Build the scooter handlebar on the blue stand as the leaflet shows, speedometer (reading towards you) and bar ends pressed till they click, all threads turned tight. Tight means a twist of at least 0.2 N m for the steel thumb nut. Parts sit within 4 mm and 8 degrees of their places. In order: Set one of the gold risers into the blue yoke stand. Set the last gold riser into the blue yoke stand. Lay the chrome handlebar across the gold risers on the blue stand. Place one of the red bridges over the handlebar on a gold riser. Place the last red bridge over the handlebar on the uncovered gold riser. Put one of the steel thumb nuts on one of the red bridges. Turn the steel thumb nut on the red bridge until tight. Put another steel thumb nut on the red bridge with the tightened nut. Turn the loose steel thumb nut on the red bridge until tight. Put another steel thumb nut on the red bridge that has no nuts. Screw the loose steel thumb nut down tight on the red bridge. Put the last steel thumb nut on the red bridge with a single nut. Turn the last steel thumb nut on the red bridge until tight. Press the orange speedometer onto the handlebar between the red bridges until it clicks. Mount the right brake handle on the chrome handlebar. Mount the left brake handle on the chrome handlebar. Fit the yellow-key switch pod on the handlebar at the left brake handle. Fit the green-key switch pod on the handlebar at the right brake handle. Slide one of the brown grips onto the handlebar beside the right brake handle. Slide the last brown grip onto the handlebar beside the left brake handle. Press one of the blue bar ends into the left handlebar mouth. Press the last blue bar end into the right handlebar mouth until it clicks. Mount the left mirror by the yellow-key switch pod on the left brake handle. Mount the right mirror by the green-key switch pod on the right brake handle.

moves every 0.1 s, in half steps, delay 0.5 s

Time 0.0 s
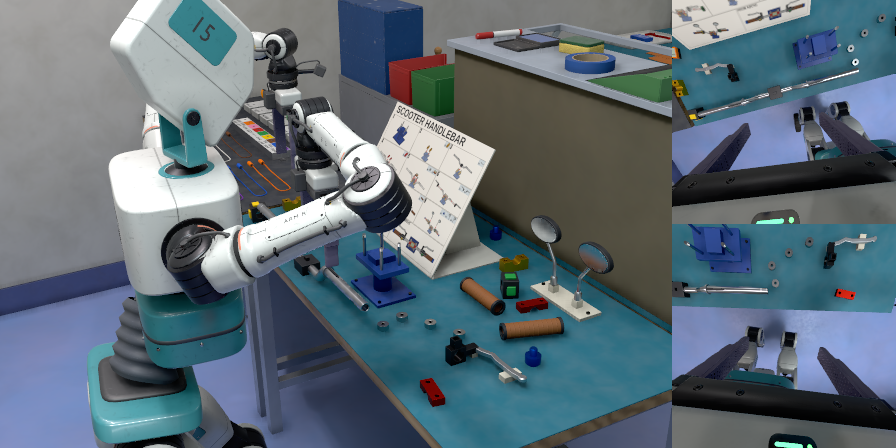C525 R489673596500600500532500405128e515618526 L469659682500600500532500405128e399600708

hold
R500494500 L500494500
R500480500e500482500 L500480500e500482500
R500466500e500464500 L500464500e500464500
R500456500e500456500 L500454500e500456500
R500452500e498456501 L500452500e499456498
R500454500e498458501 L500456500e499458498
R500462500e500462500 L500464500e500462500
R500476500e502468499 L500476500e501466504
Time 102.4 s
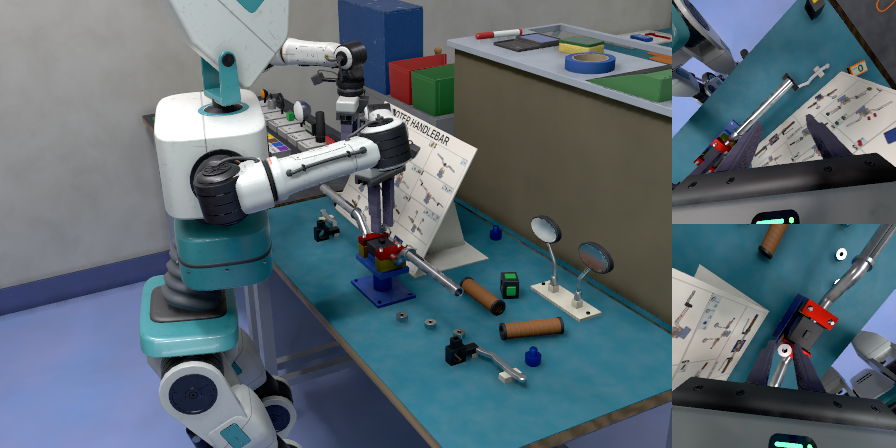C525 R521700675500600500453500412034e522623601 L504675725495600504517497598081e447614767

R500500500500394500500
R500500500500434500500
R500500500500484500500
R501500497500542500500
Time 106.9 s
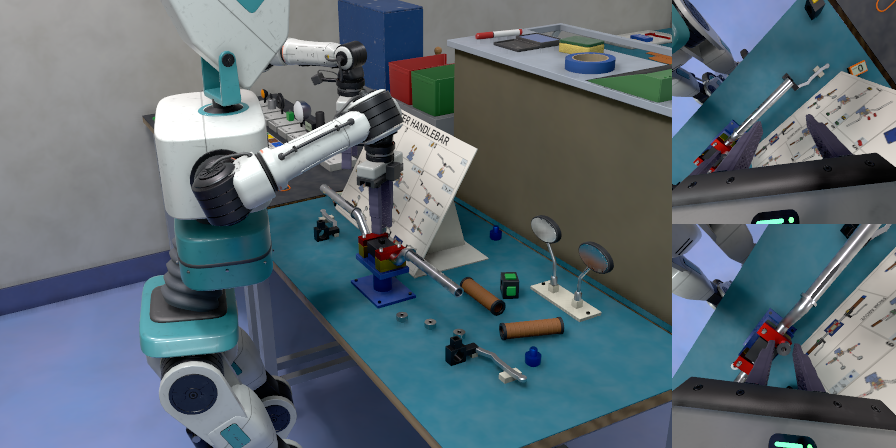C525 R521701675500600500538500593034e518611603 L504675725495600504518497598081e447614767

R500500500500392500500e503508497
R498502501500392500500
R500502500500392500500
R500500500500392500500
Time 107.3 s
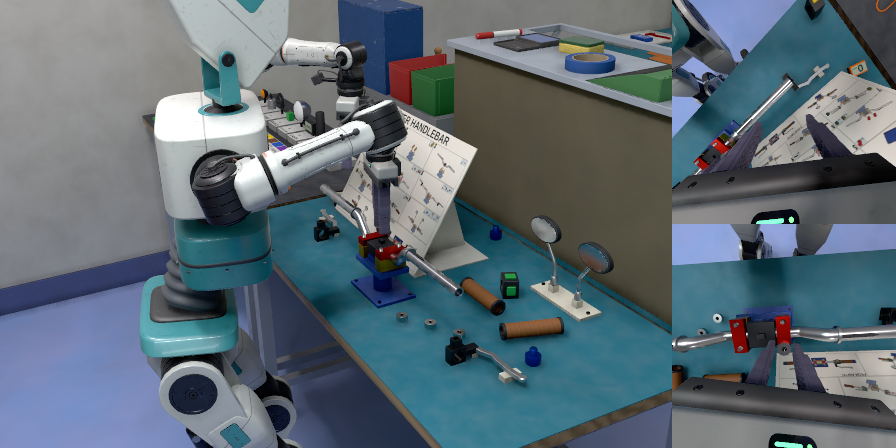C525 R521701675500600500457500590034e520616602 L504675725495600504518497598081e447614767

R500500500500392500500
R500500500500392500500
R500500500500392500500
R500500500498392501500
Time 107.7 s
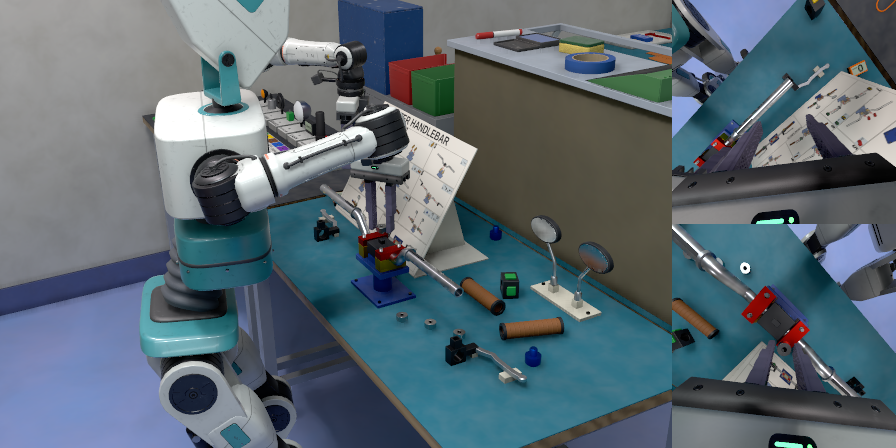C525 R521701675500600500404500529034e520619602 L504675725495600504517497598081e447614767

R500500500498392501500
R498500501500392500500
R500500500500392500500
R502500499500390500500
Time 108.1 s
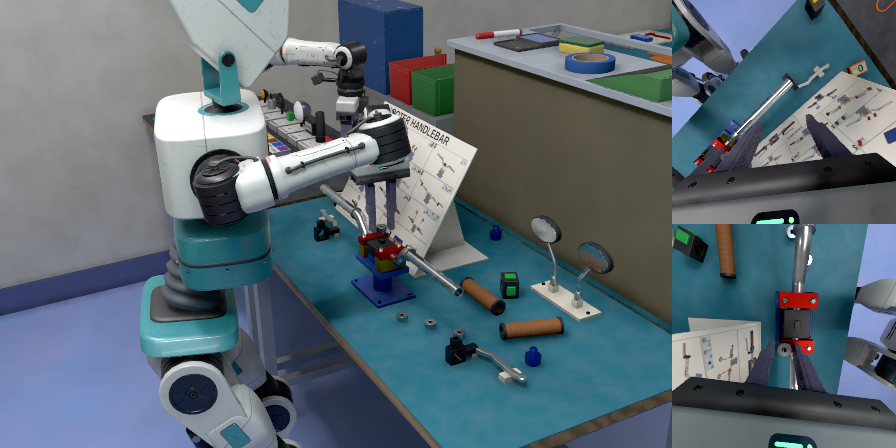C525 R521701675500600500414501449034e521622601 L504675725495600504518497598081e447614767

R500500500500390500500
R500500500500392500466
R500500500498392501500
R500500500498400501500
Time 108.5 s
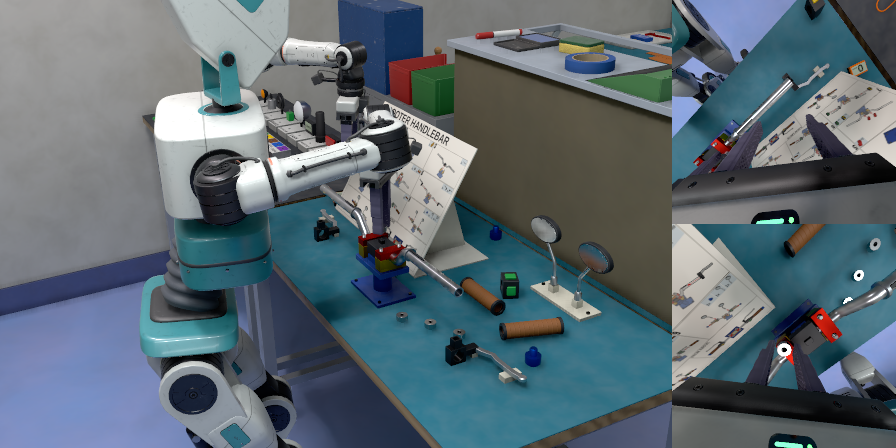C525 R521701675500600500479500402034e522624601 L504675725495600504517497598081e447614767

R498500501500438500500
R500500500500486500500e499494498
R500500500500542500500
R500500500500588500500
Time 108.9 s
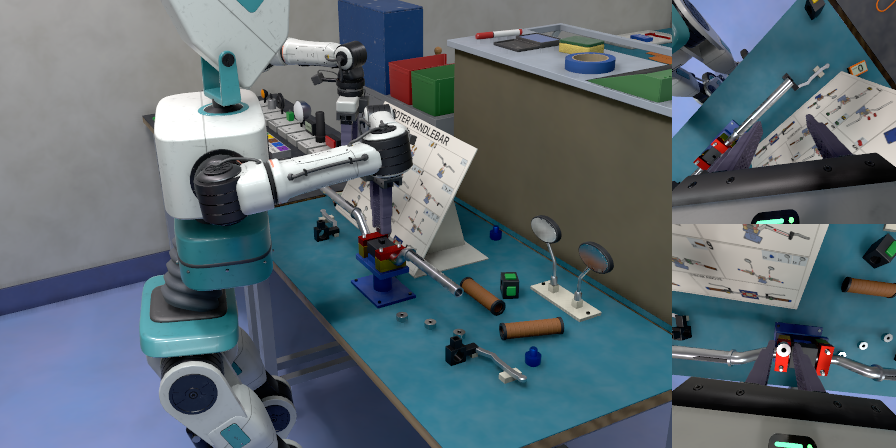C525 R521701675500600500558500419030e522627600 L504675725495600504517497598081e447614767

R500500500500606500500
R500500500500608500500
R500500500500608500500
R500500500500608500500
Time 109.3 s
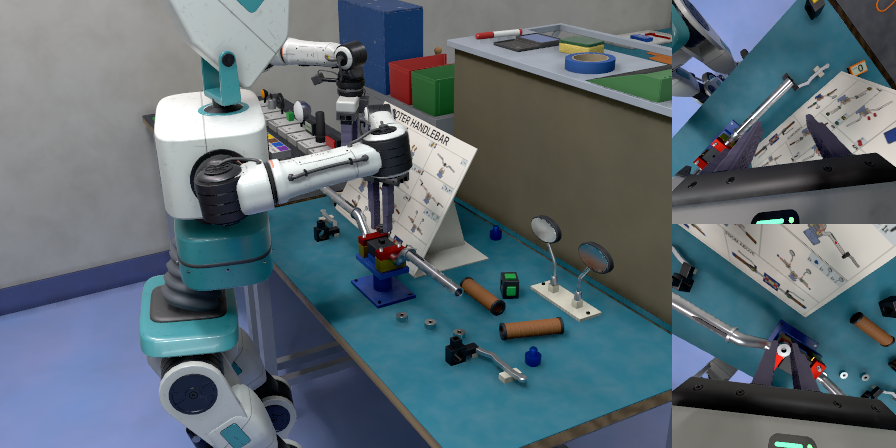C525 R521701675500600500574500433024e522627601 L504675725495600504517497598081e447614767

R500502500500608500500
R500502500500608500500e497484503
R501502502500608500500
R501502502500608500500
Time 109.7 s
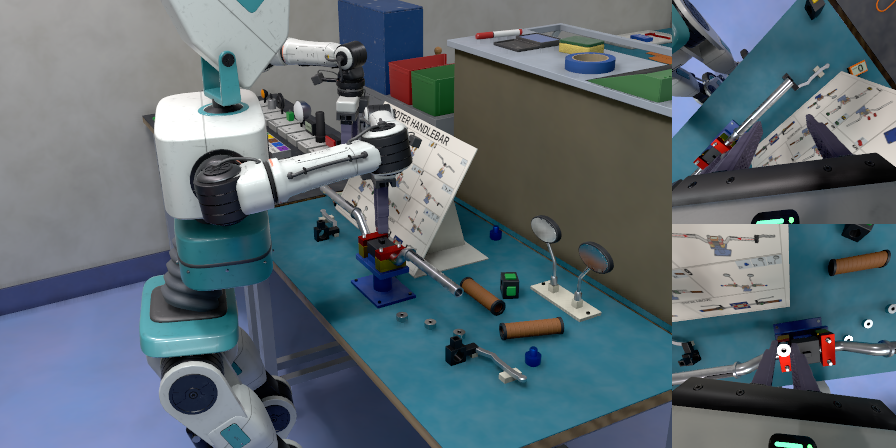C525 R521701675500600500494500400024e522625601 L504675725495600504518497598081e447614767

R501502502500608500500
R501502502500610500500
R501502502500610500500
R501502502500608500500
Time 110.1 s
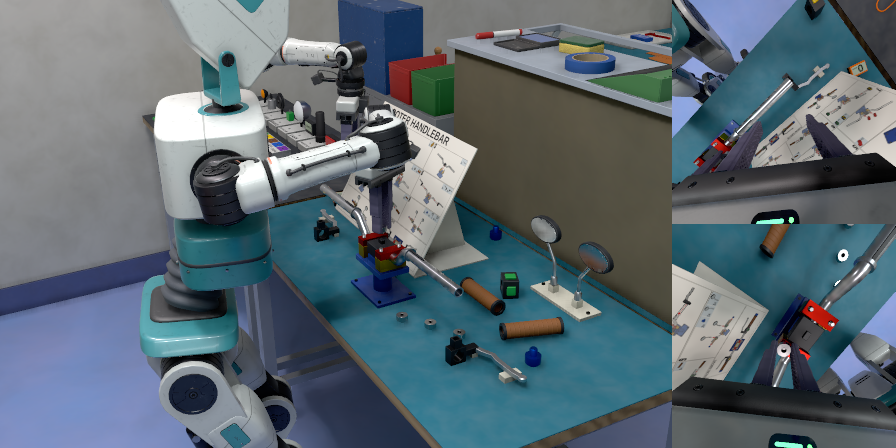C525 R521701675500600500422500437024e521622601 L503675725495600504518497598081e447614767

R501502502500608500500
R503502501500608500500
R503502501500608500500
R503502501500608500500e492478507
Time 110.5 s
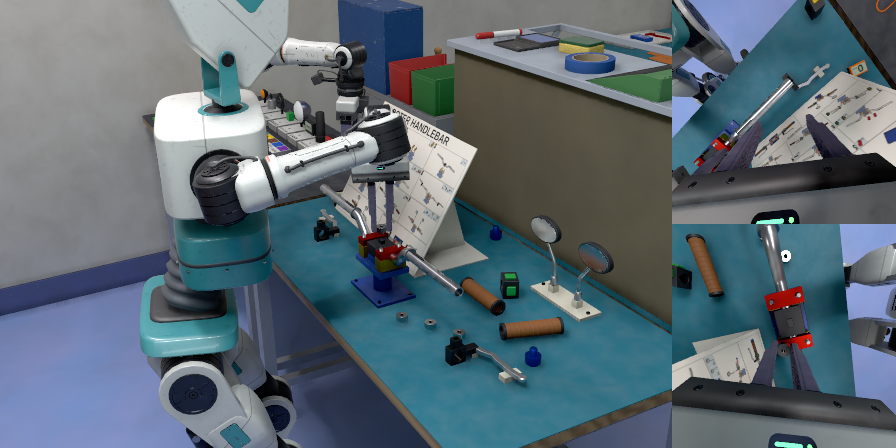C525 R521701675500600500401500515024e521620601 L503675725495600504518497598081e447614767

R503502501500608500500
R503502501499608498500
R503502501499608498500
R503502501500608500500
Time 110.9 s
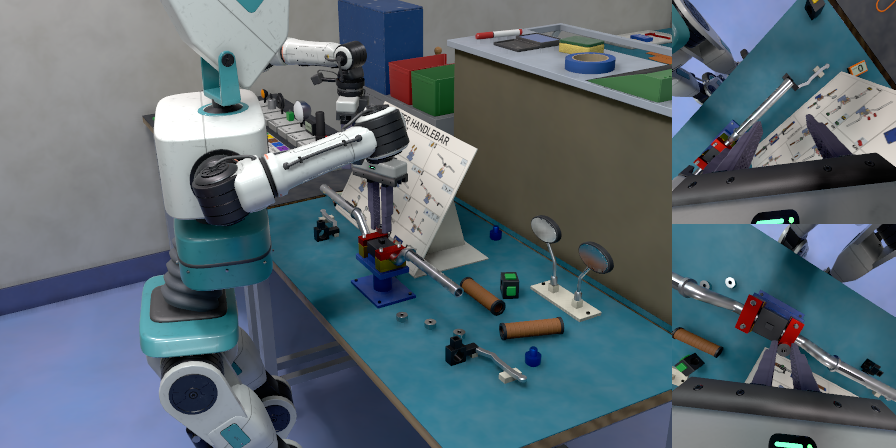C525 R521701675500600500436500577024e520618602 L503675725495600504517497598081e447614767

R504502501500608500500
R504502499499610498510
R502502499499610498500
R502502499500600500500
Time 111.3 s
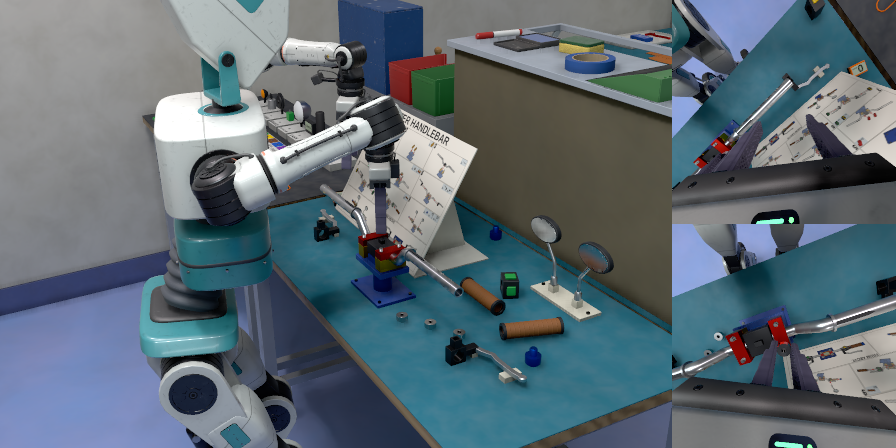C525 R521701675500600500523500597024e518612603 L503675725495600504517497598081e447614767

R502502499500562500500
hold
hold
hold
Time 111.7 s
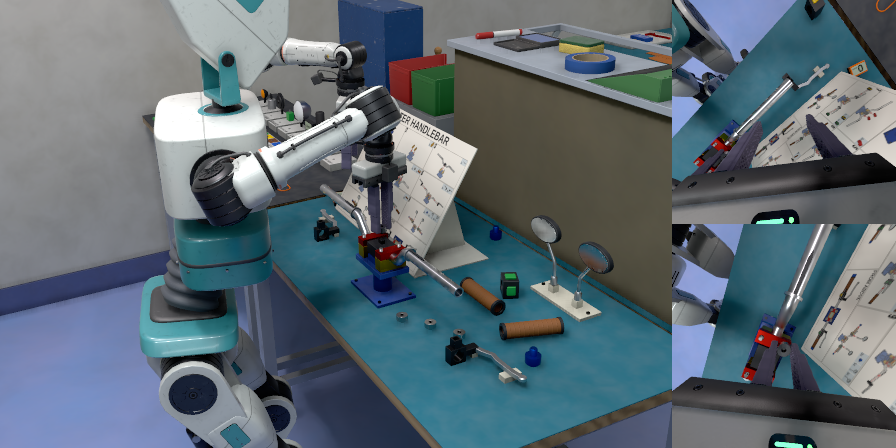C525 R521701675500600500582500557024e516609604 L503675725495600504517497598081e447614767

R500498500500500500500
hold
R500500500
hold
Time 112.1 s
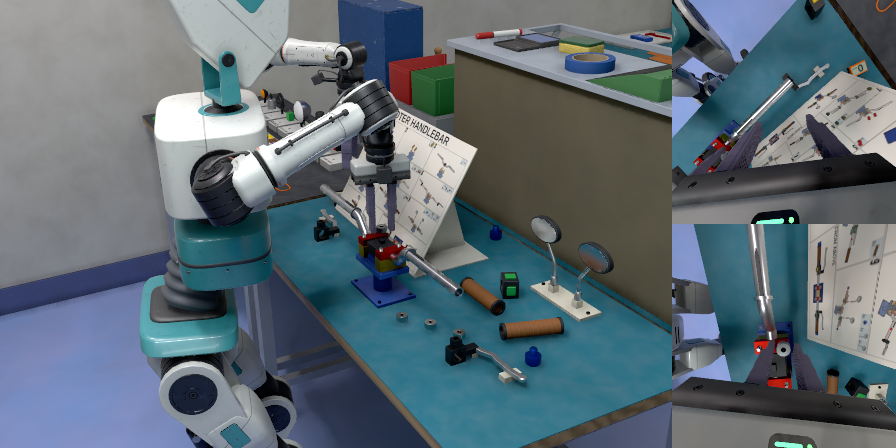C525 R521701675500600500598500522034e515606606 L504675725495600504518497598081e447614767

hold
R500500500500454500500
R500500500500408500500
R500500500500392500500
R500500500500392500500
R500500500500392500500
R500502500500392500500
R500500500500392500500
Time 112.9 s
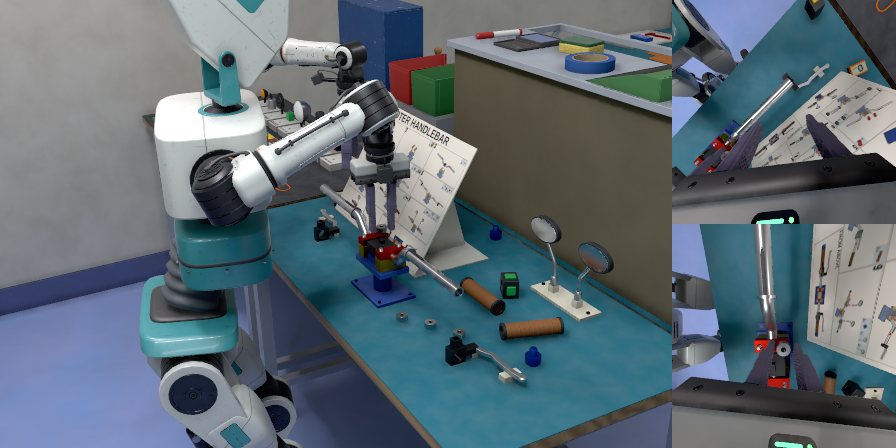C525 R521701675500600500593500536034e515607605 L504675725495600504518497598081e447614767

R500500500500392500500
R502500499500392500500
R500500500500392500500
R500500500500392500500
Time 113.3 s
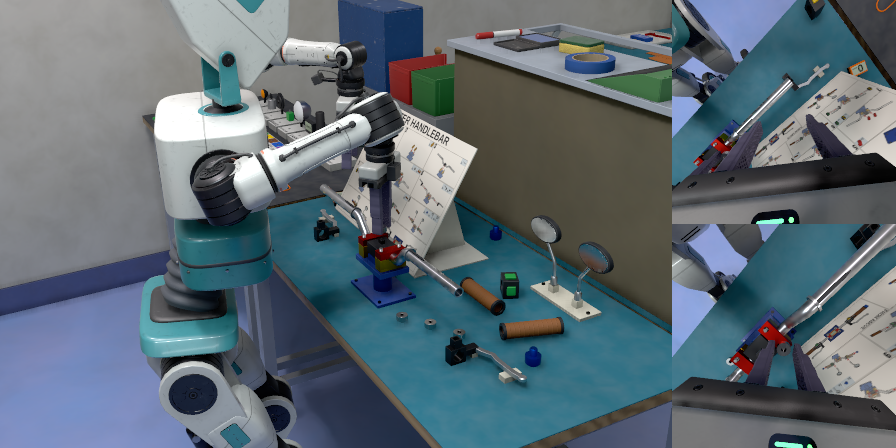C525 R521701675500600500527500596034e519613603 L504675725495600504518497598081e447614767

R500500500500392500500
R500500500500392500500e503508497
R500500500500392500500
R500500500500392500500
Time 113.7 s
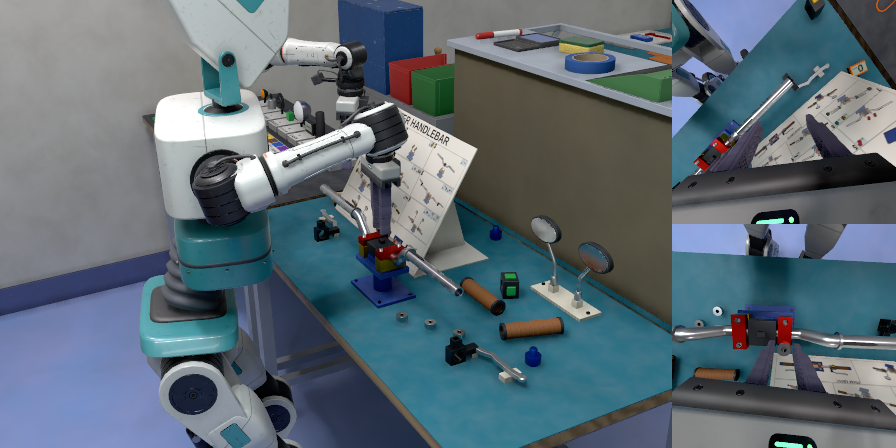C525 R521701675500600500457500590034e520616602 L504675725495600504517497598081e447614767

R500502500500392500500
R500500500500392500500
R500500500500392500500
R500500500500390500500
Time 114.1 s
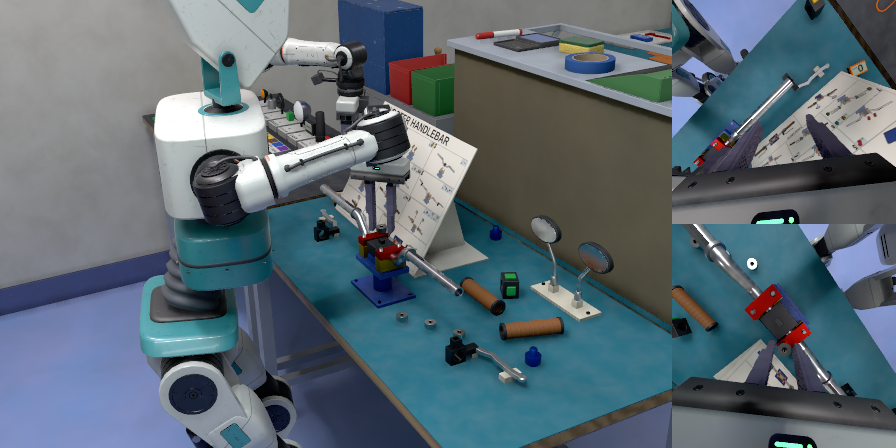C525 R521701675500600500402500519034e521620601 L504675725495600504518497598081e447614767

R500500500500390500500
R500500500500392500500
R498500501498392501500
R500500500497392499500
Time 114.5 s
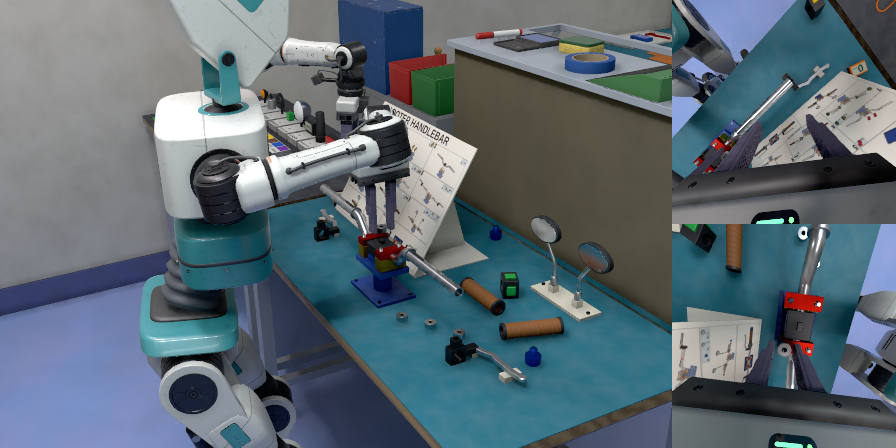C525 R521701675500600500414501449034e521622601 L504676725495600504518497598081e447614767

R500500500500392500466
R500500500500392500500
R500500500500400500500
R500502500500438500500
